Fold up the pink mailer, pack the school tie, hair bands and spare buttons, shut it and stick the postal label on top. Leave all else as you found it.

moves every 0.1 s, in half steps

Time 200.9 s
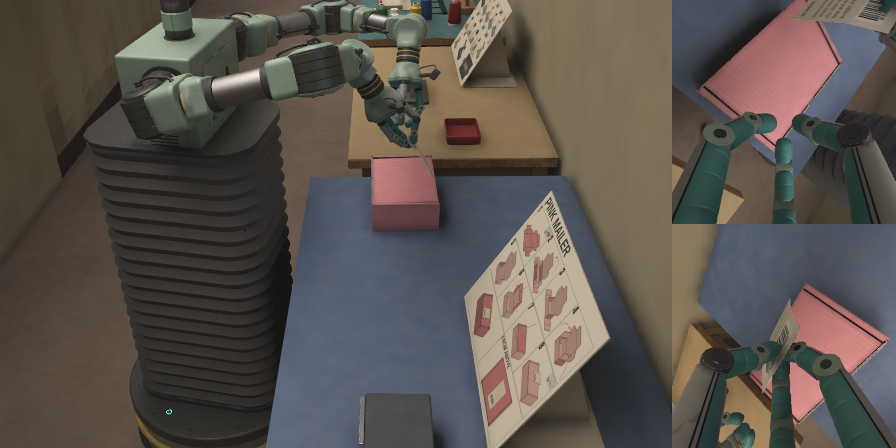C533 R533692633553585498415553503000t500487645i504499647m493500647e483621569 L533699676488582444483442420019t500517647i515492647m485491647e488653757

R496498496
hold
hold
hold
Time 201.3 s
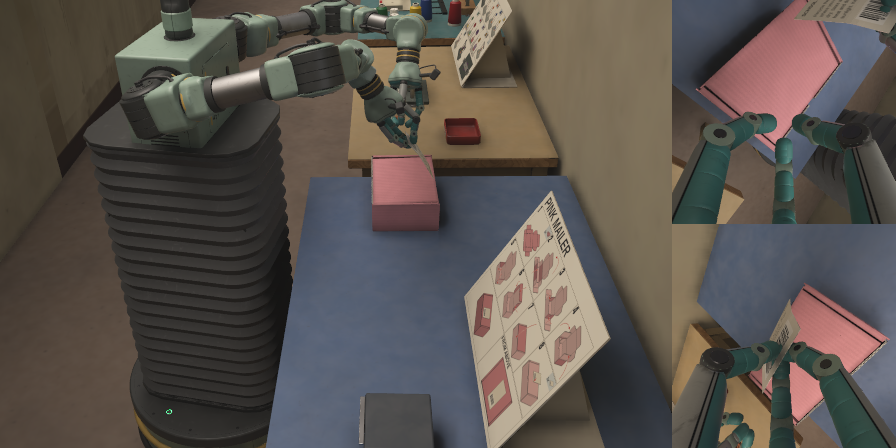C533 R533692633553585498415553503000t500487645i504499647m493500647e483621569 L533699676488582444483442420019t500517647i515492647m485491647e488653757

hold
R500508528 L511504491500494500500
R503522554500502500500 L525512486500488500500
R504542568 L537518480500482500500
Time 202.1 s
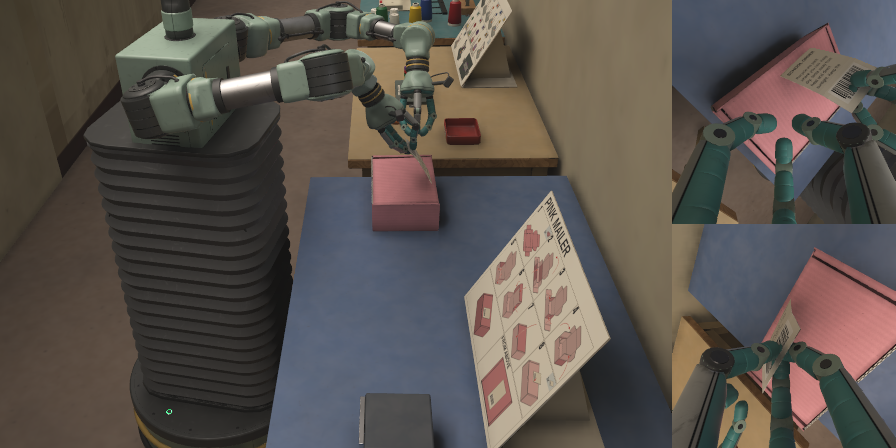C533 R534703645553585498415553503000t500487645i504499647m493500647e487629581 L543704671496582443495442418019t500517647i515492647m485491647e492656752

R467526499 L506518445
R462526499e503512506 L495520434
R460528500e503512506 L489522431
R463532500e503514506 L488526432
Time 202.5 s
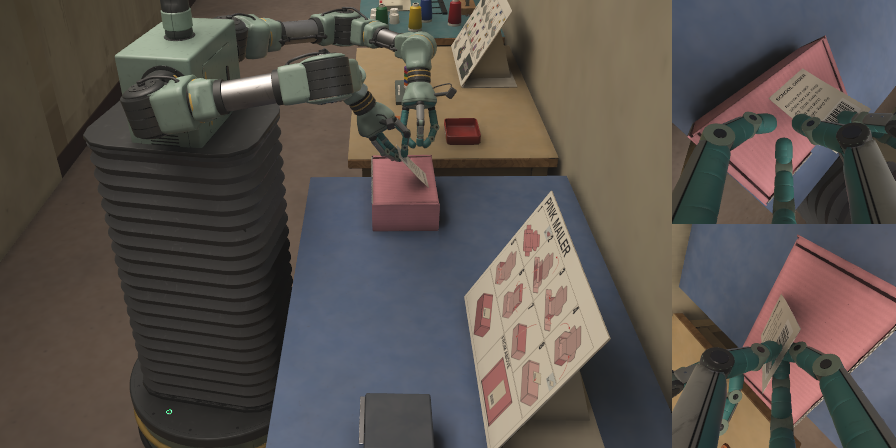C533 R528708645553585498415553504000t500487645i504499647m493500647e487631581 L543707661497582443497443418019t500517647i515492647m485491647e496658747

R465534499 L487528434
R467536499 L489534436
R472536500 L489536439
R480540500500500494500 L488542441
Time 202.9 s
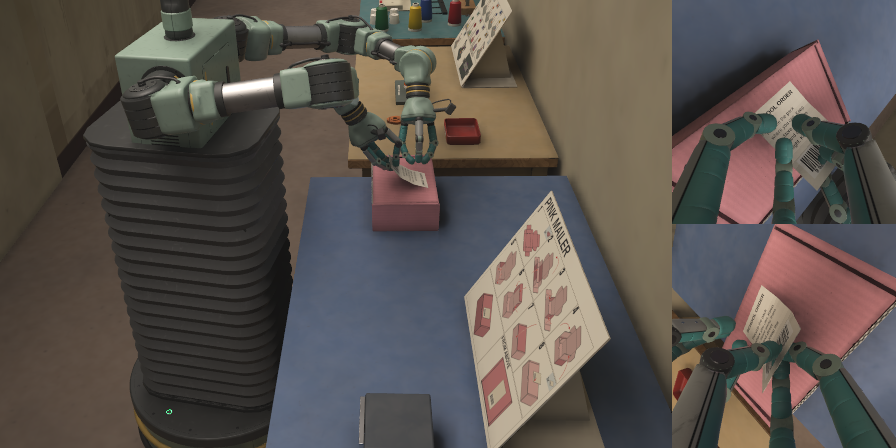C533 R523714645553585498415553504000t500487645i504499647m493500647e488634582 L542714650497582443497443418019t500517647i515492647m485491647e499662740

R486540500500500489500 L489542445
R492528500 L491540458
L494536472
L496530487
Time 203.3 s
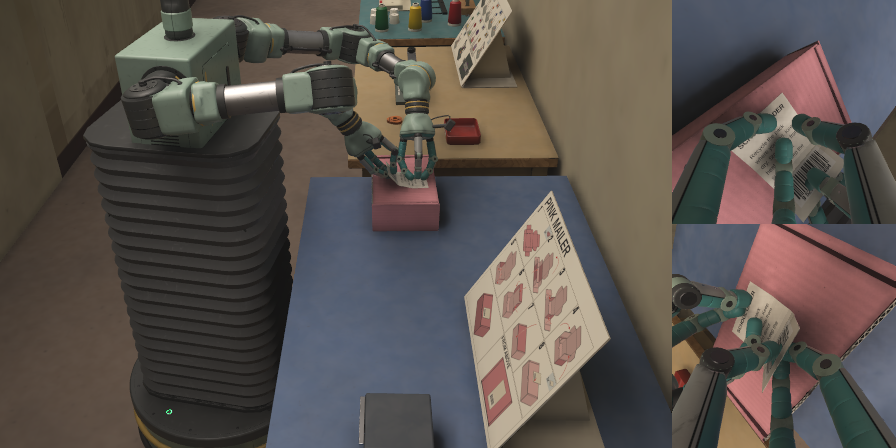C533 R522719645557582498418557504000t500487645i504499647m493500647e488638584 L541721644497582443497443418018t500517647i515492647m485492647e501667735

L497524494
R499498499 L496520499
Li501497501m499497501
Li502495502m498495502
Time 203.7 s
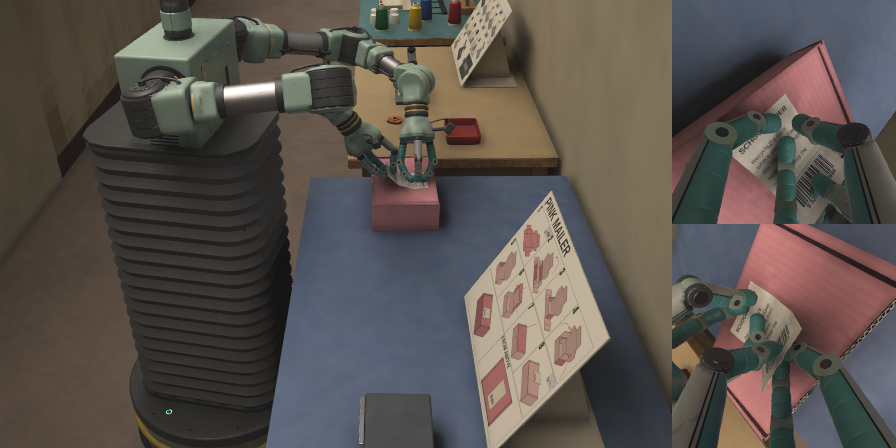C533 R522719645557582498418557503000t500487645i504499647m493500646e488638584 L541722644498582442497442418014t500517647i513496645m487496645e501668735

Li502493502
Li503492503m497493503
Li503491503m497492503
Li503490504m496491503
Li503489504m496490503
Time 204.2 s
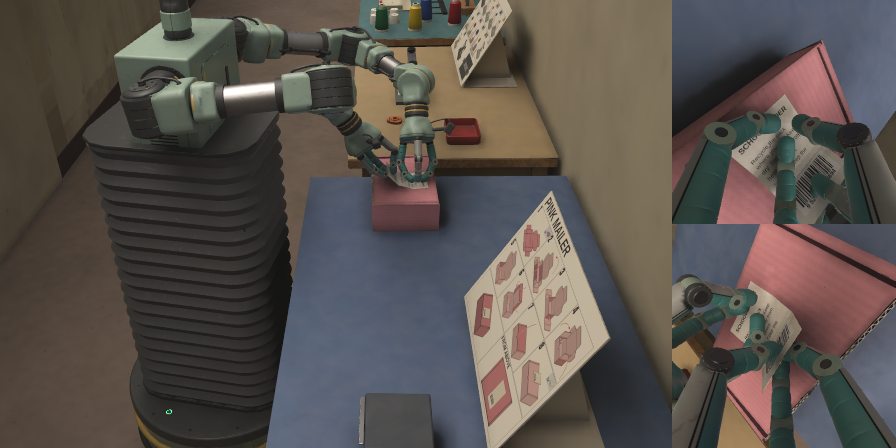C533 R522719645557582498418557504000t500487645i504499647m493500646e488638584 L541722643498582442496442418014t500517647i513495645m487495645e501668735

R500498497 Li504489504m496490504
Li504489504m496490504
Li505488504m495489504
Li505488505
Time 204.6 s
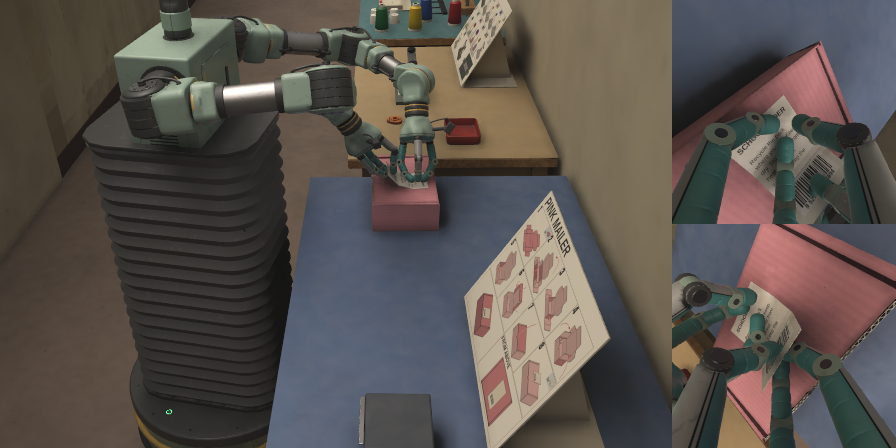C533 R522719645557582498418557503000t500487645i504499647m493500646e488638584 L541722643498581442496442419015t500517647i513494645m487494645e501668734

Li506487505m495489504
L496514501i506487505m494489504
Li507487505m494488504
Rt500496499 Li507486505
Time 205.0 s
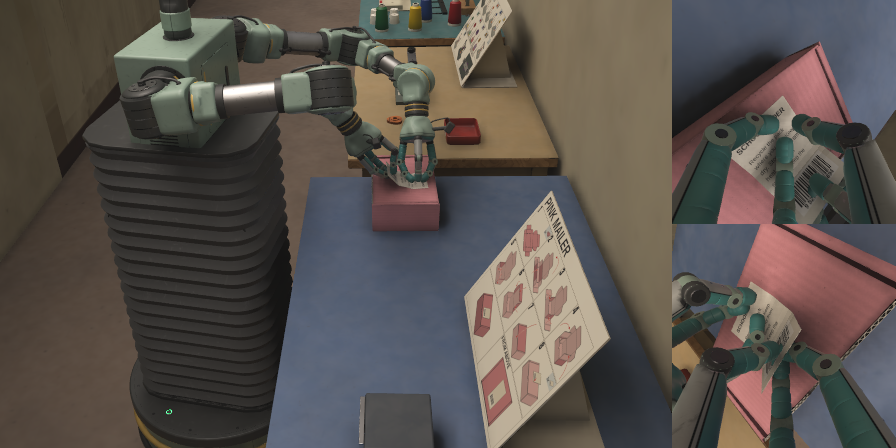C533 R522719645557582498418557503000t500487645i504499647m493500646e488638584 L541721643498581442496442419016t500517647i513493646m486493646e501668734

hold
R500500497t500496499 Li508486505m493488504
Rt500495499i483496490 Li508485505
Rt500495499m517497491 Li509485505m493487505
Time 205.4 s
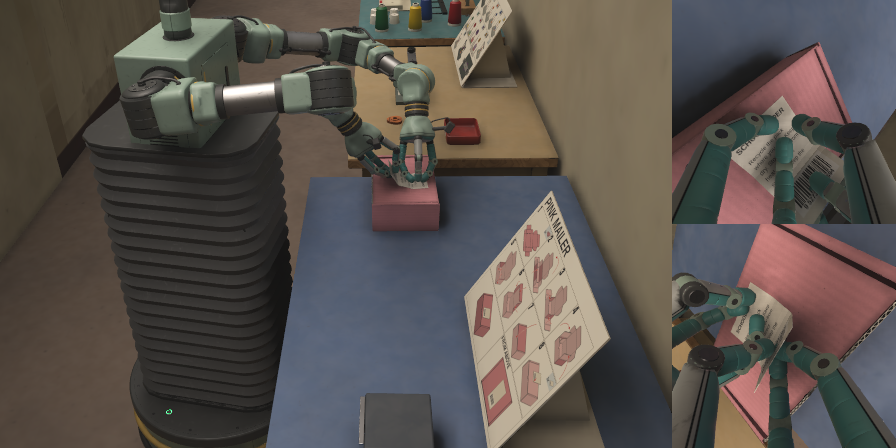C533 R522719645557582498418557503006t500480644i503495646m493497646e488638584 L541721643498581442496442419016t500517647i513493646m486492646e501668734

Rt500495499 Lm492487505
Rt500492501 Li510485505
Rt500489503 Li510485505
Li511484505
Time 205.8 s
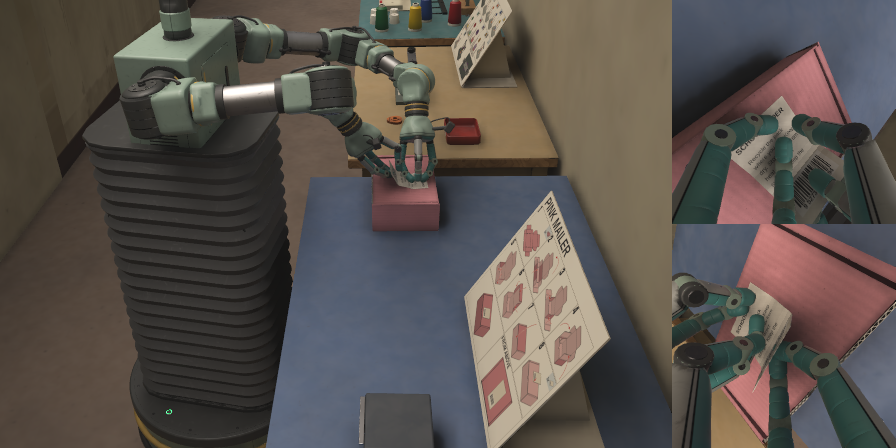C533 R522719645557582498418557503013t500469645i503495646m493497646e488638584 L541721643498581442496442419016t500517647i513492646m487492646e501668734

Lm491487504
hold
Li512484505m490487505
hold
Li513484505
R497496497 Lm489487505
R490496499
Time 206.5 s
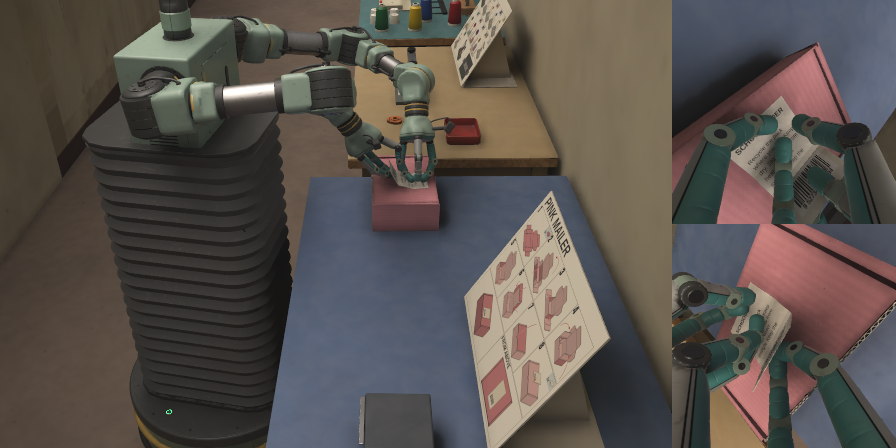C533 R522719645557582498418557503015t500467646i503495646m493497646e488638584 L541721643498581442496442419016t500517647i513492646m487492646e501668734

R480492497 Li514483506
R465488499 Lm488487505
R452478498i483497490
R442458482 Li514484505
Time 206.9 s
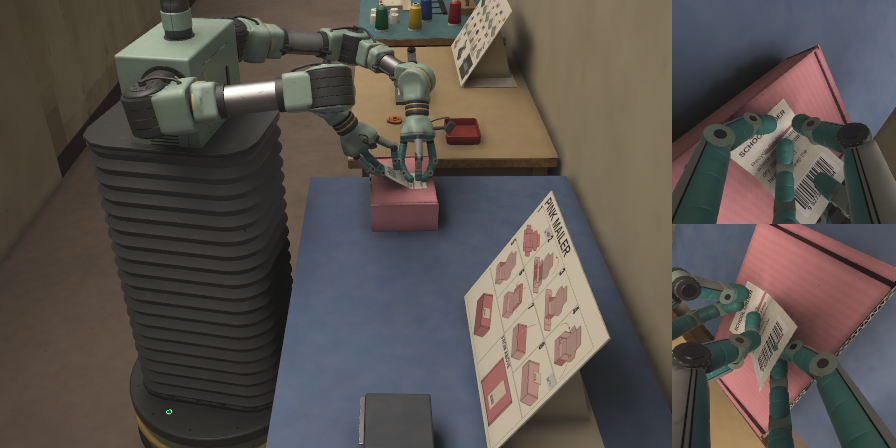C533 R519718645557582498418557504015t500467646i504494647m494497645e488637584 L541721643498581442496442419020t500517647i514491646m481492648e501668735

R439442462
R444434440 Lm498487503
R458438426 L496520501i515485505m501488502
R472450414 L480520503m501487502
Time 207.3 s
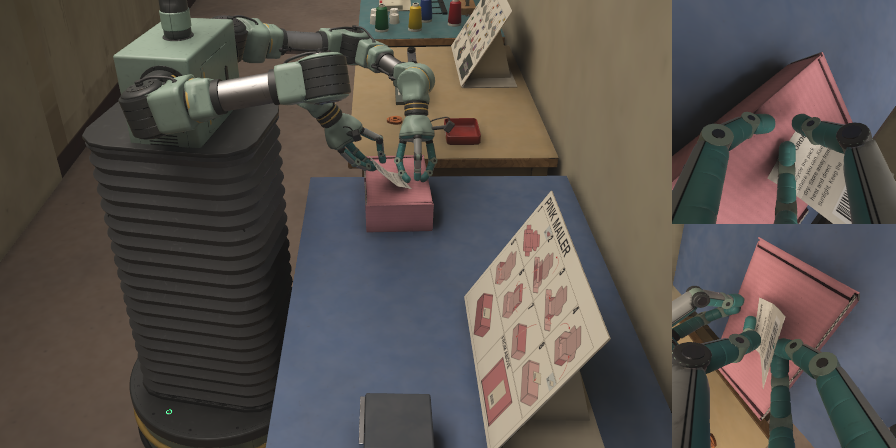C533 R510709637557582498418557503015t500467646i505494647m496498645e486628576 L540721643498581442496442419024t500517647i515490647m478491649e501668735

R483462414 L458518503m503488501
R489474436e480472441 L439520505i512486505m503489501
L425520502i508486504m502490501
R496494490 L415522504i501487503
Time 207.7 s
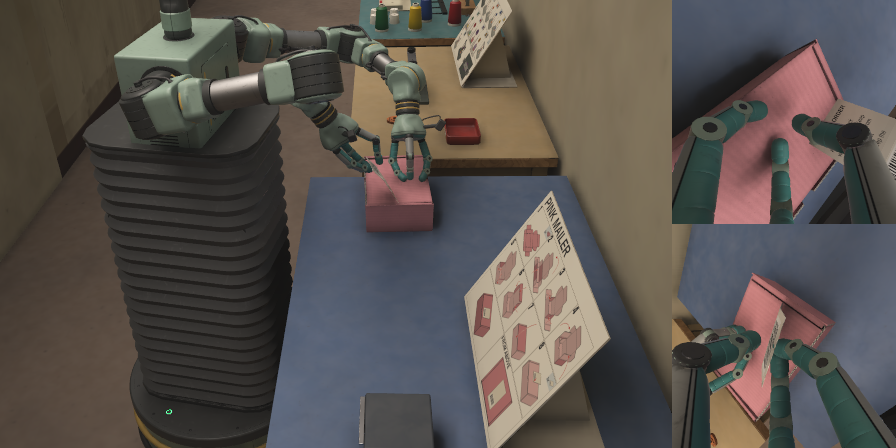C533 R508704625557582498418557504015t500467646i505494647m496497645e483623565 L535720644501581442495442419031t500517647i533491650m487486647e499668739

L414520502i492488501m497493501
L434510502i487488500m494496502
L458498500i484488500m493497503
L479496499i483489499m492498503
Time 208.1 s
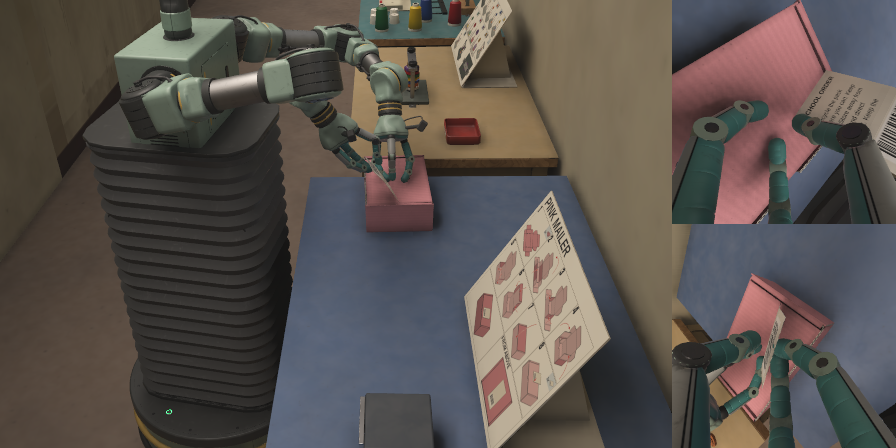C533 R508704625557582498418557503015t500467646i505494647m496497645e483623565 L524720644500582442495442419027t500517647i527490650m488485647e497668742

Li485490498m494499502
Li488492497m497499501
Li491494498m499500501
Li494495498m500502500
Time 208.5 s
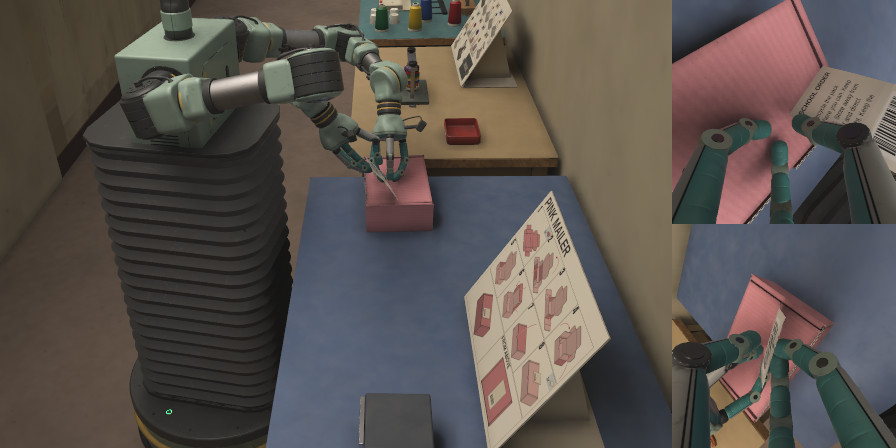C533 R508704625557582498418557504015t500467646i505494647m496497645e483623565 L524720644498582442496442418024t500517647i510483647m483485648e497668742

Li497497499m500502500
Li499499500m500503500
R499498493499500501500t500511500i496504496m499505498 L497492503t500504500i504498501m498503499
R503500477499500513500t500502500i519518499m477516501 L497462514501500501500t500512500i514494501m491498498
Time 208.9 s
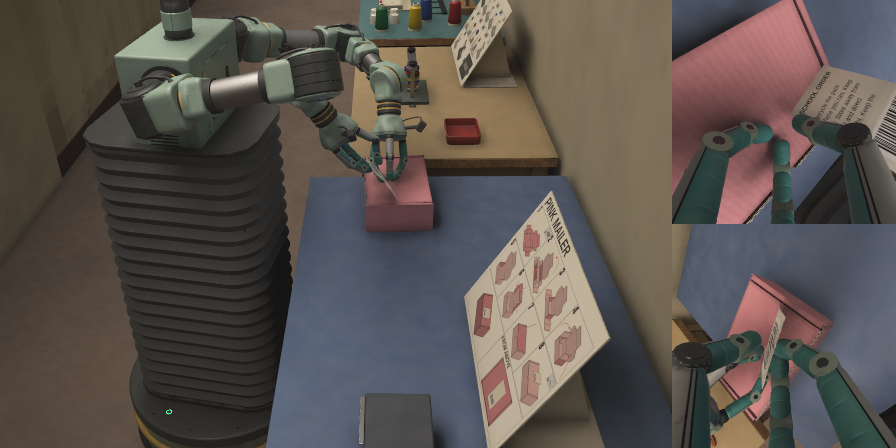C533 R508704625557582498418557503014t500469646i505494646m495498645e483623565 L523720644498582443497443418023t500518647i508483646m483488648e497668742

R508502457500500525500t500493500i531521501m475518502 L498430531506498500500t500519500i525489500m484493499
R512502445502500535500i528519501m476516502 L498420559516496501500i522496500
R513504438502500541500i521516500 L494436584527492501500i514502500
R512504439503500542500i512512498 L494460603537490502500i505505500
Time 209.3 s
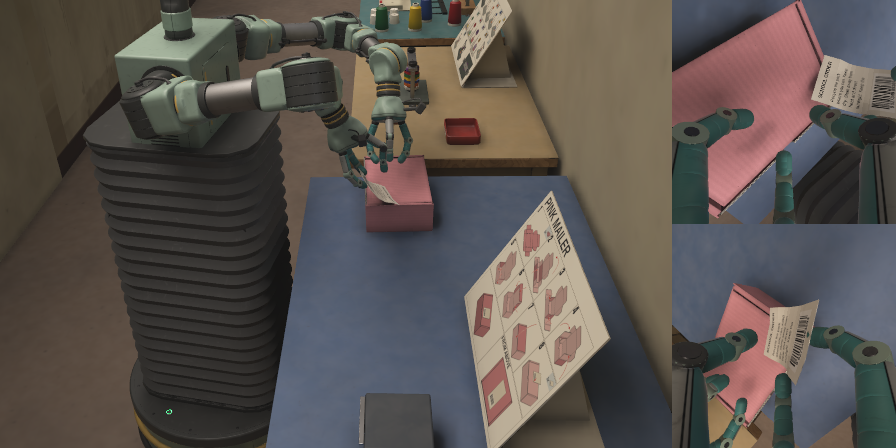C533 R509705618542591497409542503057t500463646i533517646m469517647e479624555 L523710653498586448499448414059t500537647i532477646m468482647e495660747

R512504439503500542500i507508499 L494476612540490502500i501504500
R513504440503500542500i502504499m500501500 L496484616542490502500
R513504438502500541500i499501500 L494488615542490502500
R513504438502500541500i497499500 L494488615542488502500
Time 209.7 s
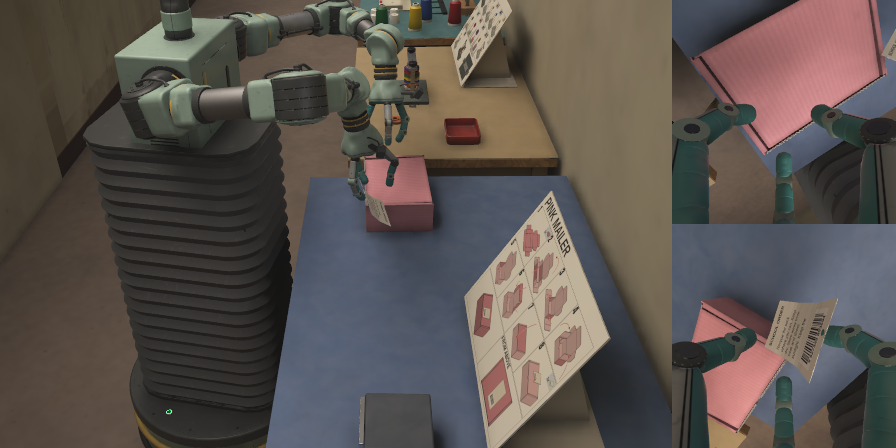C533 R511706608518598499402518504065t500462646i539525645m467519647e476626546 L523707673500595469505469405060t500537647i533481646m467481647e491651753

R512504442502500538500i496498501 L494488612542488502500
R508502457502500530500i496497501 L494486612542488502500
Ri496497501 L494486606541490501500
Ri496497500 L495490576530492501500
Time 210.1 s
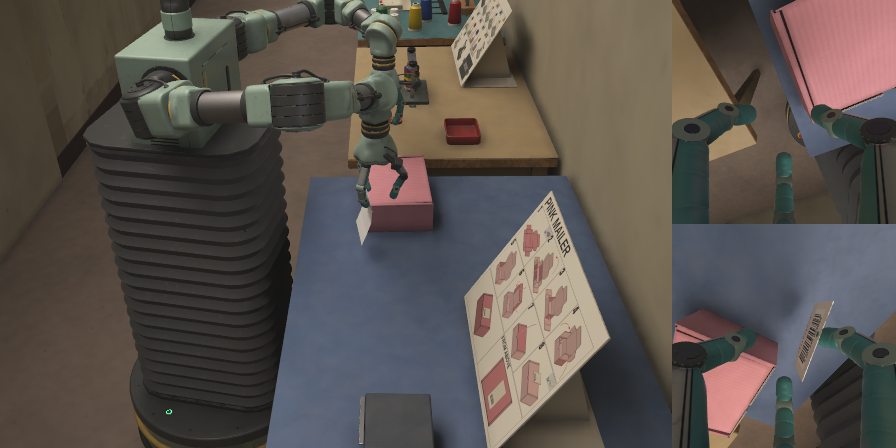C533 R513707600500600500400500504062t500462646i535522646m467519647e475627544 L522706692500600493512493401060t500537647i533481646m467481647e487645758

Ri497497500 L496494541
hold
Ri499498500
hold
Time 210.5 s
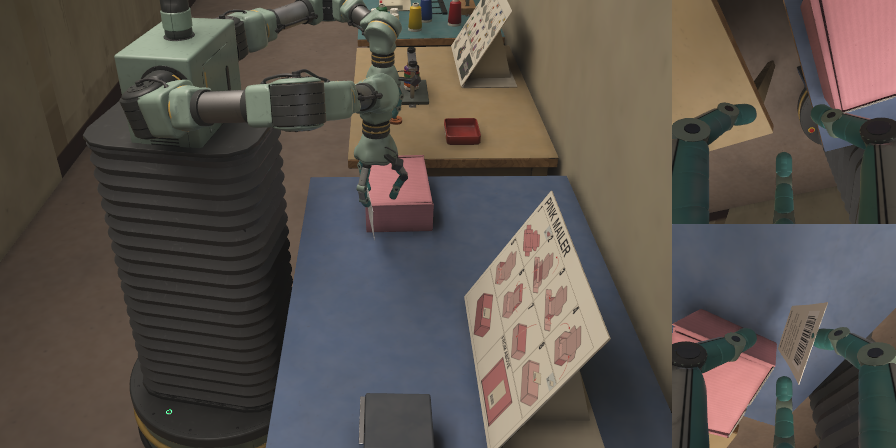C533 R513707600499600500400499504059t500462646i532519646m467519647e475627544 L522705698500600499514500401060t500537647i533481646m467481647e486644759

hold
hold
hold
R496498501i500500501 L496496496
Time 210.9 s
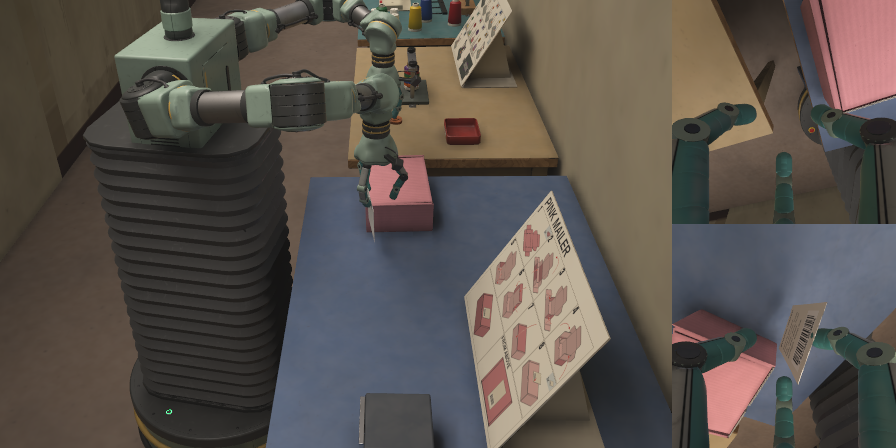C533 R513707600499600500400499504059t500462646i532518646m467519647e475627544 L522705698500600500514500401060t500537647i533481646m467481647e486644759

hold
hold
R496498499 L497496497
hold
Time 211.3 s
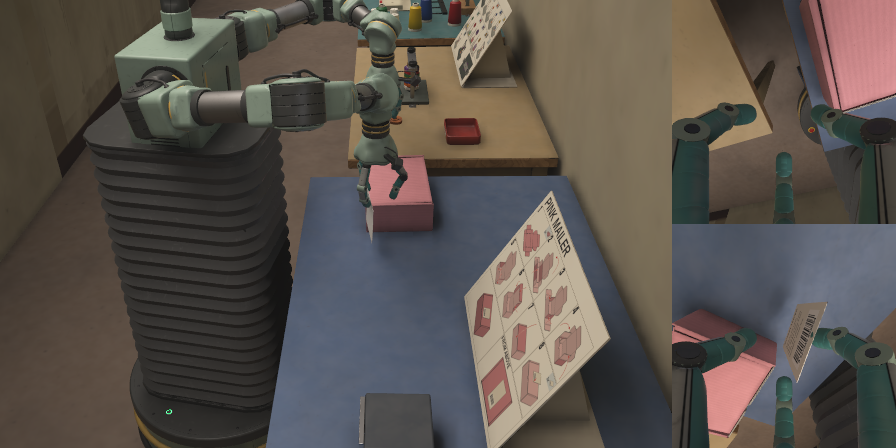C533 R513707600499600500400499504059t500462646i532518647m467519647e475627544 L522705697500600500514500401060t500537647i533481646m467481647e487644758

hold
Ri501500499
R499478499 L503498494494504500500t500492500i493504500m508505499
R499446499 L514500486486512503500t500488500i490506500m511507499
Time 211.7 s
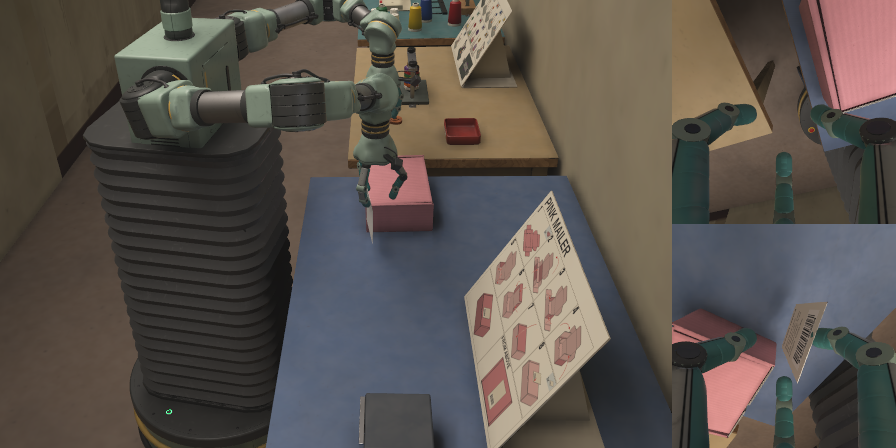C533 R512707600499600500400499504059t500462646i532518647m467519647e475627544 L522705697500600499513499401056t500536647i532482646m468482647e487644758

R500414503500500497500 L521502479477518503500t500488500i490506500m511506500
R503400514499502493500 L528502474472522503500t500488500i490506500m511506500
R510412532496504487500 L527502473469522503500t500495500i490506500m509505500
R522436558491508477500 L529502473469524503500t500495500i496502500m505503500
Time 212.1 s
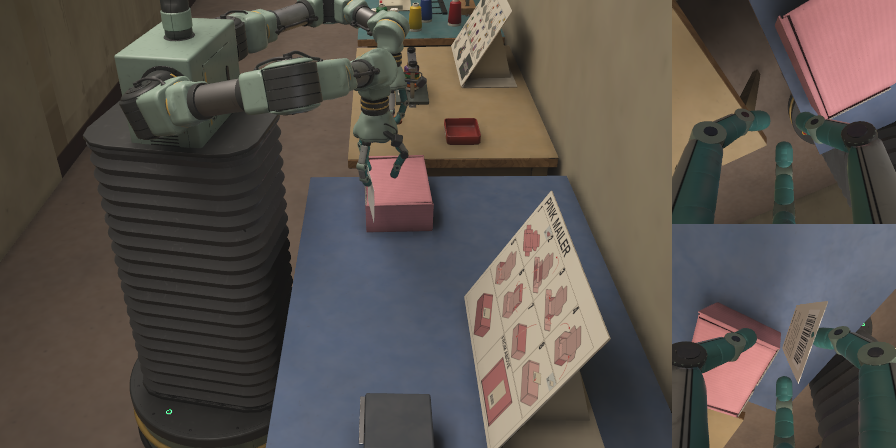C533 R514693602503600499400503505060t500462646i533518646m467519647e473618546 L526706693497599485502485401027t500521647i519489647m482490647e486646759

R533462577490512470500 L529504473469524503500t500496500i496502500m503502500
R539484589487514465500 L531504474469524503500t500494498i495503497m506503497e513514487
R542496594487514465500i500501500 L529504473470522505500t500498500i498501500m501501500e517510483
R542502594487514462500 L528504471470522505500e520512480
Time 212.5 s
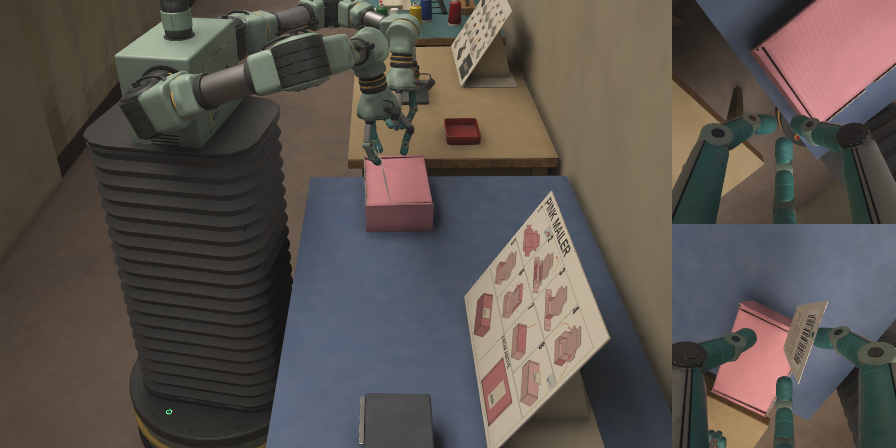C533 R520688616520598491403521511060t500462646i533519646m467519647e478613560 L532707688491594469489468406016t500516646i514492645m487492645e488648757

R542502594487512462500e527492621 L528504471470522505500m498499501e521520479
R541502593487512462500i500500501e521496627 L528504471469522503500t500501500
R542500594487512462500e517496631 L528502471469522503500
R541504596487514462500 L529504473469522503500
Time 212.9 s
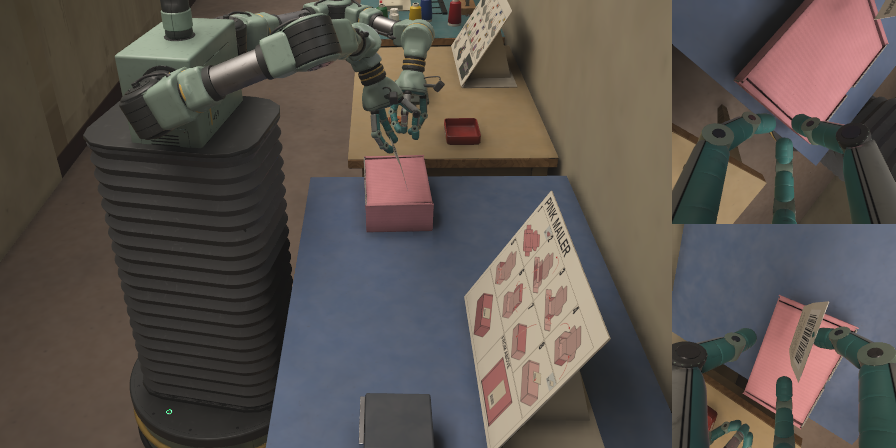C533 R529689631539590481411542516060t500462646i533519647m467519647e481611581 L537708683483587454479452415019t500517647i515491647m485492646e491652754

R541504596487514462500 L529504473469524503500
R542502594487514462500i499500500 L531504471470522502500
R533500577490510468500 L522504474476518502500
R519500546i499499499 L511500483484512502500
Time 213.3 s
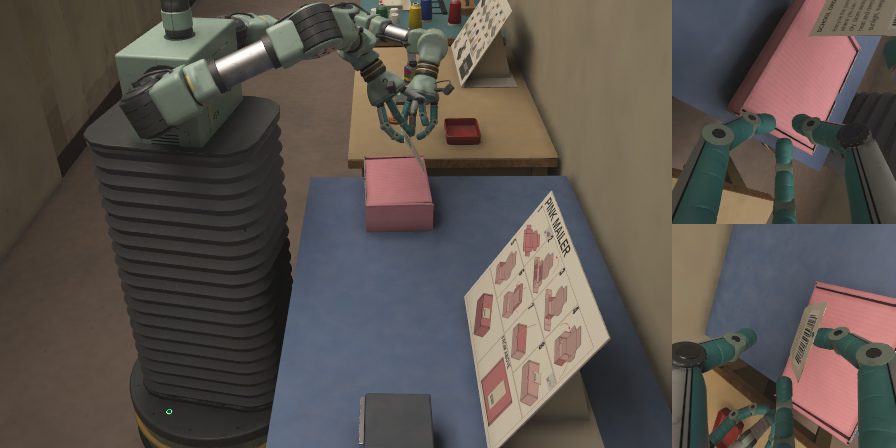C533 R537690647555579471423561518060t500462646i532519647m467519647e481614604 L542709679475578443470438428019t500517646i515491647m485492647e495656748

R504498518498502490500 L503498491
hold
hold
Ri501500500
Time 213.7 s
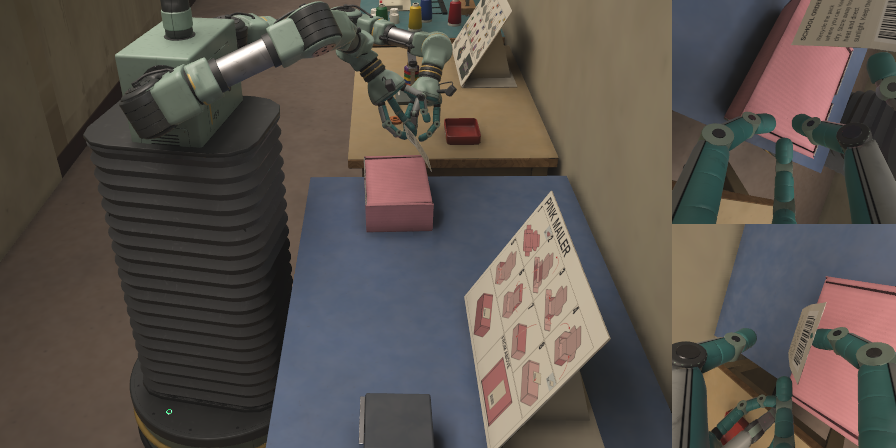C533 R538690649558576470425564519059t500462646i532518646m467519647e481615607 L542709677473576441468435431019t500517646i515491647m485492647e496656746

hold
hold
Ri501501500
L496496501
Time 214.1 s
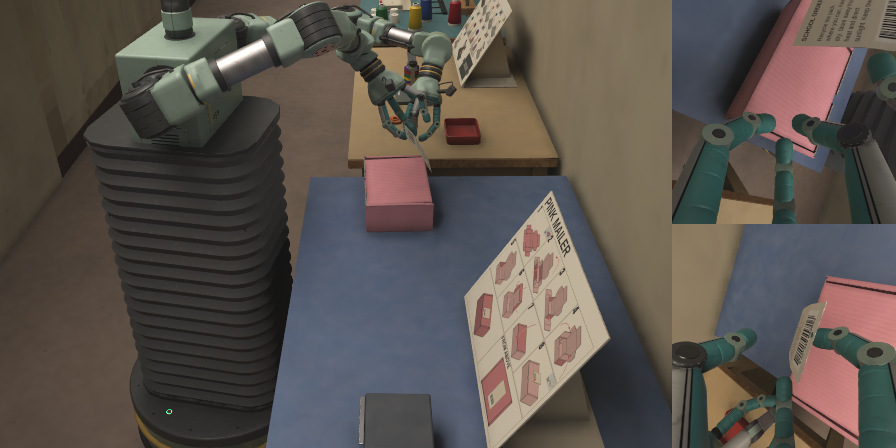C533 R538690650558576470425564518059t500462646i532518646m467519647e481615607 L542709678473576441468435431019t500517646i515491647m485492647e496656746

hold
R497496497
hold
hold
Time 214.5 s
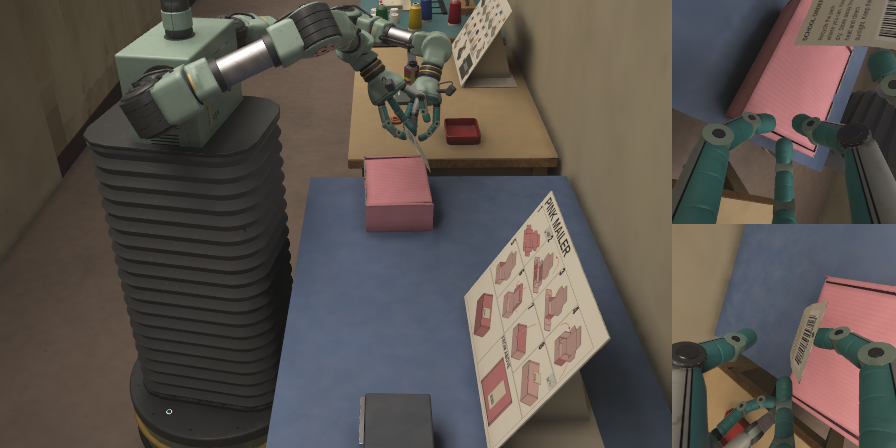C533 R538690650558576470425564518060t500462646i533519646m467519647e481615607 L542709678473576441468435431019t500517646i515491647m485492647e496656747

R486522497
R473546496500502500500
R466560498i500500501
R467552499
